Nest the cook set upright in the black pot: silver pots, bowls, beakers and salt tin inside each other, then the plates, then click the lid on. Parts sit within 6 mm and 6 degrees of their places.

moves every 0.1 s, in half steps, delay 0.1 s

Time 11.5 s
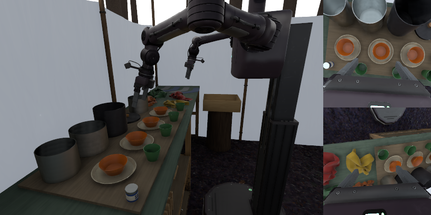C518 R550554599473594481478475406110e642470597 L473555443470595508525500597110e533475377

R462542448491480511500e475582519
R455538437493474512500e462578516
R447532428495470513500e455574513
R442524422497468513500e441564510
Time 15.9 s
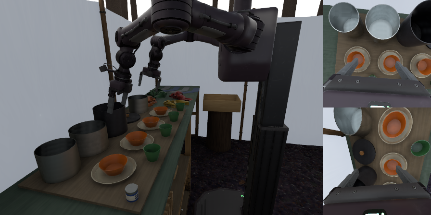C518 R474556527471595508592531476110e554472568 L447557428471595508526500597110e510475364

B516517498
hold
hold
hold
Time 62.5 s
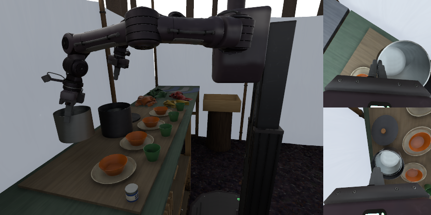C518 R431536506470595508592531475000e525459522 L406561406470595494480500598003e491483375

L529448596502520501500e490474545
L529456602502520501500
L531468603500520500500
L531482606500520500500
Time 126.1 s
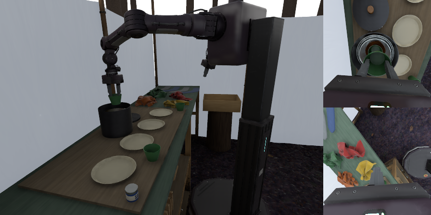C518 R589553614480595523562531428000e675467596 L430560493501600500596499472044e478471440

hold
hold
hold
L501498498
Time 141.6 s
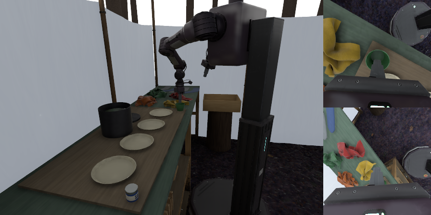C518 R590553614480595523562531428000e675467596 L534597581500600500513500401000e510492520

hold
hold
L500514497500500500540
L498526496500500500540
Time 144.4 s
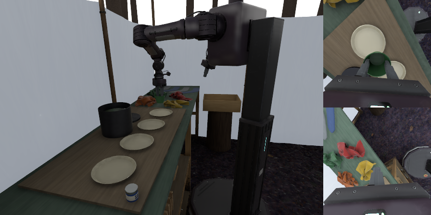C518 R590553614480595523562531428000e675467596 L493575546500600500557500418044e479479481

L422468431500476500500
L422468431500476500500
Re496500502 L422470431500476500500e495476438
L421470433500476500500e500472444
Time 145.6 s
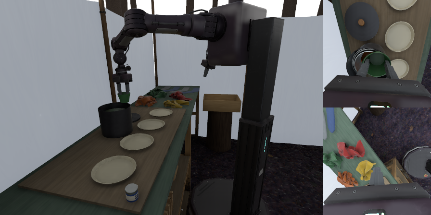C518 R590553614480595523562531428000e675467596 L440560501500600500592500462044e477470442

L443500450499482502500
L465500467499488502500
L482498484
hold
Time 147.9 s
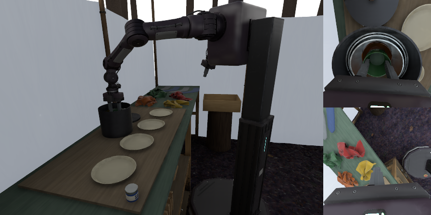C518 R590553614480595523562531428000e675466596 L429586493500600500596500473044e476479448

hold
L500500497500498500490
L500500497500498500490
L501500498500498500490
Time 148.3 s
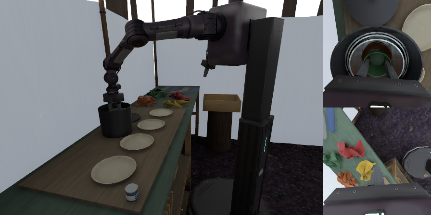C518 R590553614480595523562531428000e675466596 L429586492500600500597500474044e476480448

hold
hold
L501496498502498501494
L501480498
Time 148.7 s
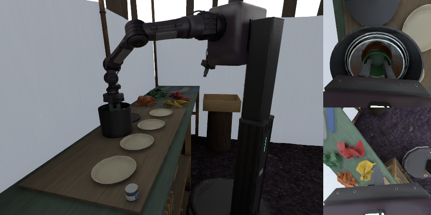C518 R590553614480595523562531428000e675466596 L429586492500600500597500475034e476480448

L501458498
L500434497
L501422496
L502432497
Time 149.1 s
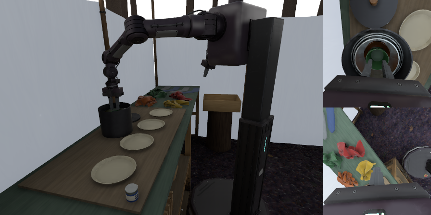C518 R590553614480595523562531428000e675466596 L429575492499600501597501475028e477476444

L501454498
L501476498
hold
hold
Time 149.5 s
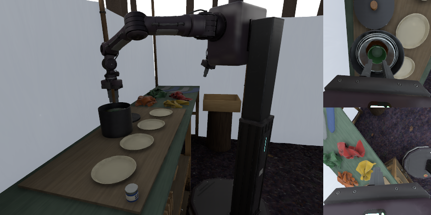C518 R590553614480595523562531428000e675466596 L429567492499600500597501475028e477473441

hold
L506500479500496500540
L513500457500490500540
L523500432501484498540
L529504411501480498540
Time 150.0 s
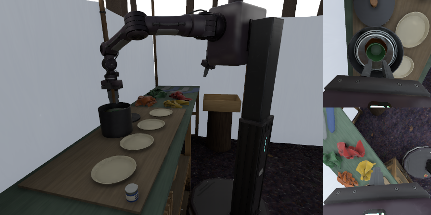C518 R590553614480595523562531428000e675466596 L430567488500600500598500479028e478473437

L534508402500476500540
L535512400500474500540
L534514402500476500533
L532518403500476500500
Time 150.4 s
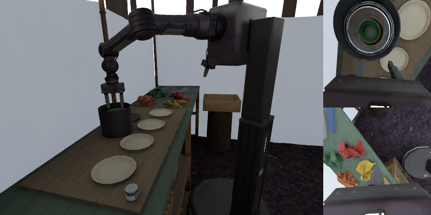C518 R590553614480595523562531428000e675466596 L437569467500600500600500497071e487475419

L532520403500476500500e553512442
L534520402500476500500e554516444
L532522403500476500500e555514449
L534522402500476500500e556510455
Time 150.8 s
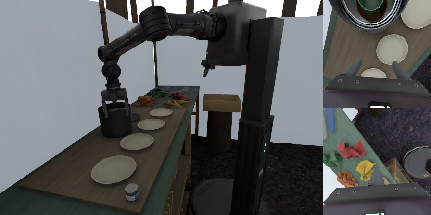C518 R589553614480595523562531428000e675466596 L444573446500600500599500516090e499478404

L534522402498476499500e554504461
L534520405500476500500e549504467
L532520403500476500500e552506470
L534522402500474500500e548504474
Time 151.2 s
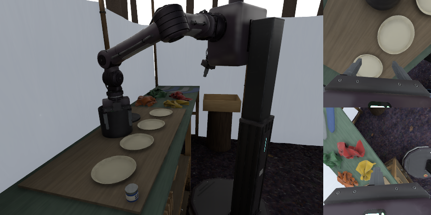C518 R589553614480595523562531428000e675467596 L451578424500600500594500534090e512479394

L534522402500474500500e544502479
Re500502500 L532520403500476500500e542502482
L534520405500476500500e537502486
Re500504500 L534520405500476500500e534504489
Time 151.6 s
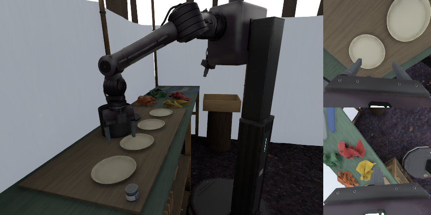C518 R589553614480595523562531428000e674466596 L458583402500600501586500552090e522480389

L532520403500476500500e525504491
L534522402500476500500e521510493
L532520403499476502500
L532522408499476502500
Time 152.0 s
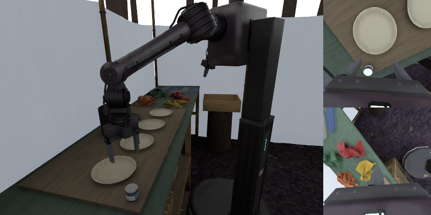C518 R589553614480595523562531428000e674467596 L466588381500600501574499567090e529481387

L529534421500480500500
L521546438500486500500
L511546463497492500500
L504536485
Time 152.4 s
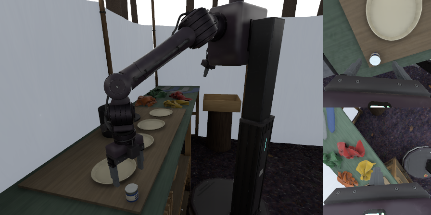C518 R590553614480595523562531428000e674467596 L472596363500600501563499577090e528485388

L502520497500500500500
hold
hold
hold
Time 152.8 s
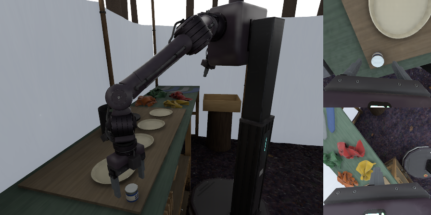C518 R589553614480595523562531428000e674467596 L472601361500600500563500578090e526489389

hold
hold
L503500500
L504500501
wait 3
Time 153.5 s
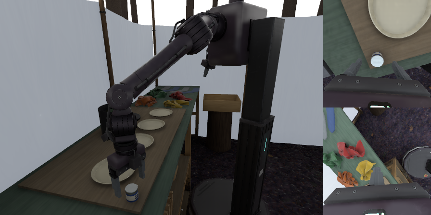C518 R589553614480595523562531428000e674467596 L472601361500600500563500578090e526489389

L502506501500500500460
L502514501500500500460
L502512501500500500460
L501508498
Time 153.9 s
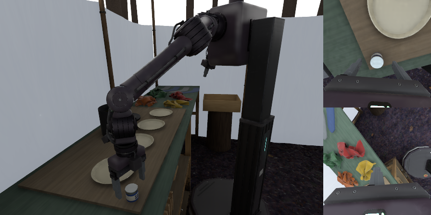C518 R589553614480595523562531428000e674467596 L472603362500600500563500578082e526490389

L501506498500502500464
hold
hold
L503500500499502502500
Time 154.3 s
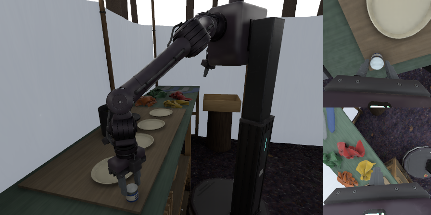C518 R589553614480595523562531428000e674467596 L472604362500600500563499577041e525491390

hold
L503500500500502500500
L501500498501504498500
L501496498
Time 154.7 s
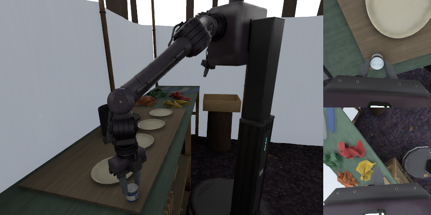C518 R590553614480595523562531428000e674467596 L472604362500600500565500576041e525490390

L503480500
L501458506
L494438523499506502500
L487428546499510502500
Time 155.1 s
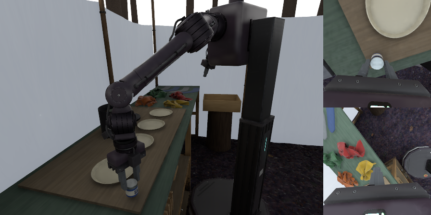C518 R589553614480595523562531428000e674467596 L472600362501600500565499576041e526487389

L478440570502516501500e517472491
L471460589503522500500e501488498
L469470595500524500500
L468470597500524500500
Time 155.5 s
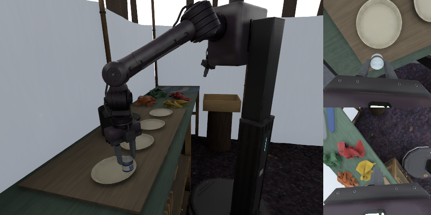C518 R590553614480595523562531428000e674467596 L466586379500600500576500565041e530480387

L470470596501524498500
L469470598500526500500
L469470598500526500500e467500512
L470470596500524500500e459504516
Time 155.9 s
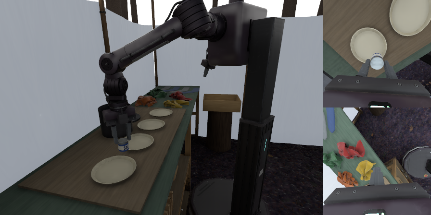C518 R589553614480595523562531428000e674467596 L459580401500600500587500549041e525477388

L469470595502524501500e458500518
L469470595503524500500e447498525
L470470596501524498500
L468468597500524500500
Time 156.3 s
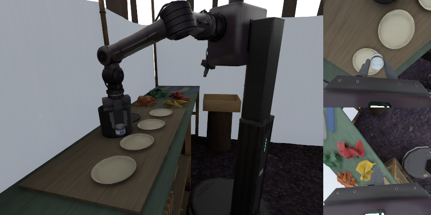C518 R589552614480595523562531428000e675467596 L452573423500600500595500532041e515478393

L470470593500524500500
L470470596502524501500
L470470596500524500500
L469470595500524500500
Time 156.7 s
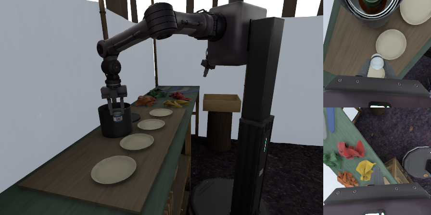C518 R589553614480595523562531428000e675467596 L445567445500600500599500514041e502476401

L469474595502524501500
L469480598500524500500
L469484598500526500500
L468488599502526501500
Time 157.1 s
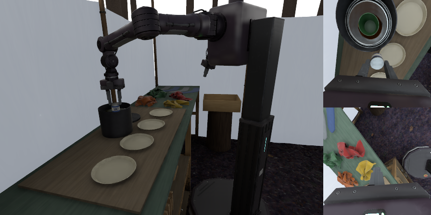C518 R590553614480595523562531428000e675467596 L437562467500600500600500494041e489475415

L469492595502524501500
L471496589500522500500e464492588
L478498570500516500500e472488575
Re497498500 L484496546502510501500e484486553
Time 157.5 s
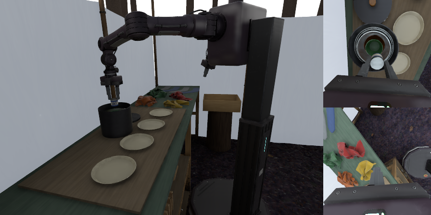C518 R590553614480595523562531428000e675467596 L431560488501600500597500477041e479474434

L492498519502506501500
hold
hold
hold
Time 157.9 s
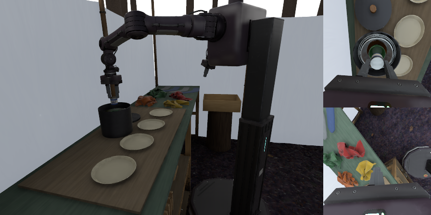C518 R590553614480595523562531428000e675467596 L429560493500600501596500473041e478472440

hold
hold
hold
hold
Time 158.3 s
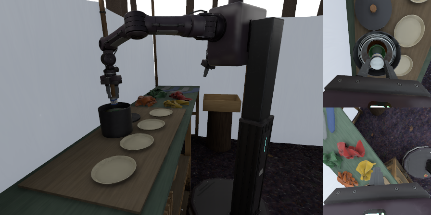C518 R590553614480595523562531428000e675467596 L429560493500600501596500473041e478472440

hold
L501518496497500500500
L501540496494500501500
L500564497494500501500
L500580500
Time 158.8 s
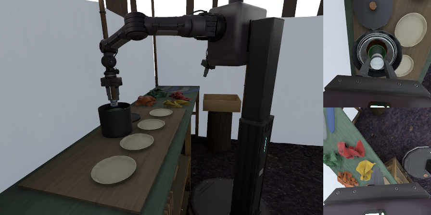C518 R590553614480595523562531428000e675467596 L429565492500600499596500473041e477474442

L501576498499500502500
L502558497
L501538498
L500524497
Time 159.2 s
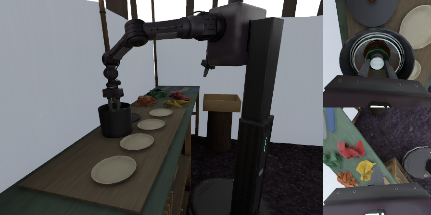C518 R590553614480595523562531428000e675467596 L429581492500600497596499473041e476480447

L501512498500500500500
hold
hold
hold
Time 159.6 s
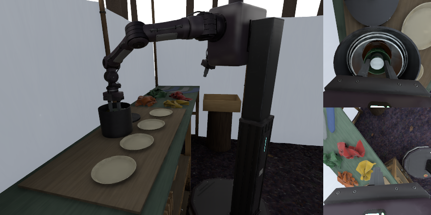C518 R590553614480595523562531428000e675467596 L429584492500600496596500473041e476481448

L501500498500500500503
L501500498500498500500
hold
hold
L501500498500498500500
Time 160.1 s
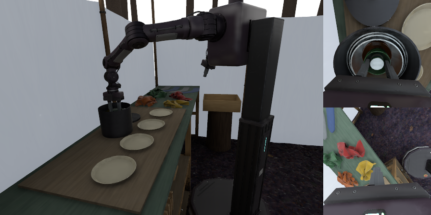C518 R590553614480595523562531428000e675467596 L429584492500600496597499474044e476481448

L502496497
L501482496
L500462497
L501440498
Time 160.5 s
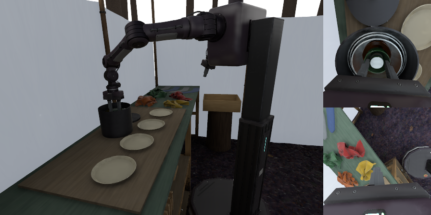C518 R590553614480595523562531428000e675467596 L429582492500600496597499475044e476481448

L501428498e501470488
L500438497e502472494
L502458497
L502480497
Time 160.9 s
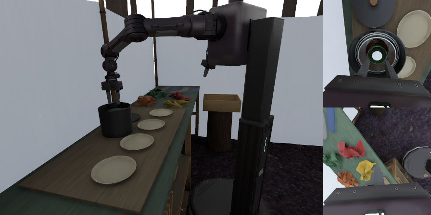C518 R590553614480595523562531428000e675466596 L429568492499600496597500475044e477475444

hold
hold
hold
L512500497503504502470
L528500494508510506500
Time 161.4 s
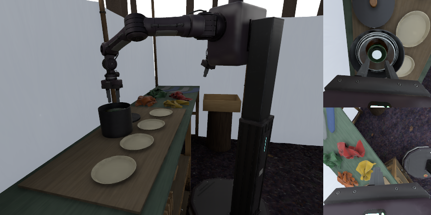C518 R590553614480595523562531428000e675467596 L429567492500600496597499475044e477474444

L544498489511516511500
L558500487513522515500
L567502486516524515500
L570504489518526516500
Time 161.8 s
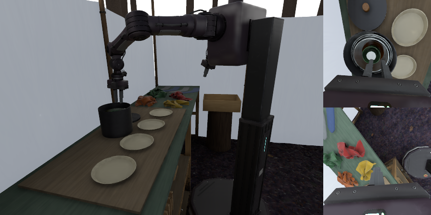C518 R590553614480595523562531428000e675467596 L438567491491600504593510464016e482475429

L569510490518526516500
L569516490518526516500
L566524491518526516500
L563528491518526516500
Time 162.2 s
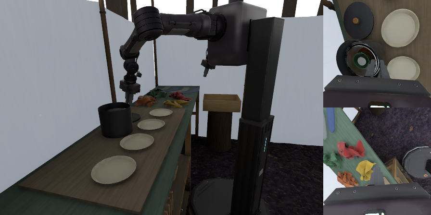C518 R590553614480595523562531428000e675466596 L453569488481596520581527449014e493476410

L561534490516526518500
L559538493516526518500e544498463
L556542493516526515500e533494475
L553544494518526516500e512484491
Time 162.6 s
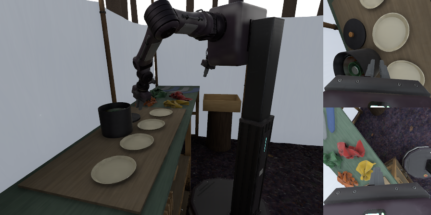C518 R590553614480595523562531428000e675467596 L467577487474590536565544438014e504475400

L551544494518524516500e488480509
L553546494518526516500e470490525
L552546492518526519500e456504537
L552548492516524518500e449524546
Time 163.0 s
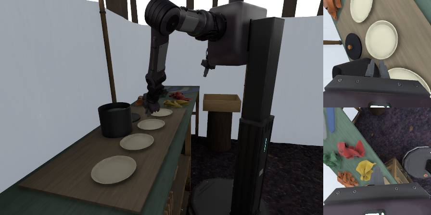C518 R590553614480595523562531428000e674466596 L477586486472582550549557434014e503472401

L543552493515520514500
L532558495511516511500
L520552498507508508500e473556545
L510538500
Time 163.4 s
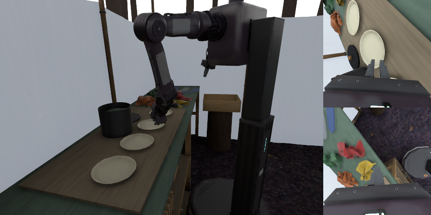C518 R590553614480595523562531428000e674466596 L488599484473572565528570434014e491481413

L505524497
hold
hold
hold
